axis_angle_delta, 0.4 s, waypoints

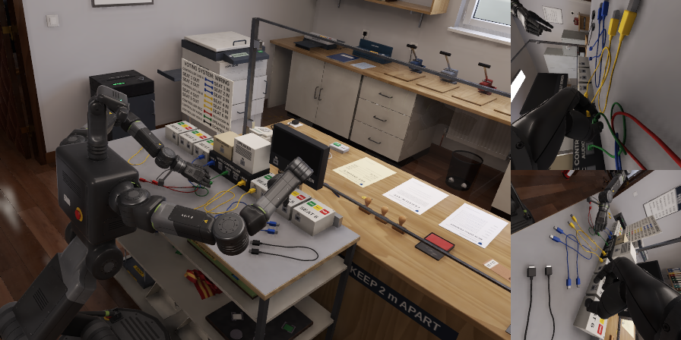R 502 -401 1072, 34 0 -94, 0 100 0, 21, tips 15 22 124, 15 72 125, 7 44 75, -10 40 66, -21 39 59. L 521 52 898, 72 1 -69, -14 98 -14, 0, tips 14 -37 124, 16 -58 125, 6 -45 63, -10 -43 56, -22 -42 51. Base. Camera -513 -1277 1941, 62 62 -49, 74 -67 9

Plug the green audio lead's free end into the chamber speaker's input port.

right position: 0.0 0.0 -0.1; rotation: -0.97 0.21 -0.07 0.1; gripper: 2.1; thumb: 0.0 0.0 0.0; index: 0.0 0.0 0.0; middle: 0.0 0.0 0.0; ring: 0.0 0.0 0.0; little: 0.0 0.0 -0.1
left position: 2.3 -0.7 -2.3; rotation: -0.41 0.22 -0.89 3.4; thumb: 0.3 -1.7 -0.6; index: 0.4 1.7 -0.7; middle: 0.0 0.1 0.0; ring: 0.0 0.0 0.0; little: 0.0 0.0 0.0
base: 0.0 0.0 0.0
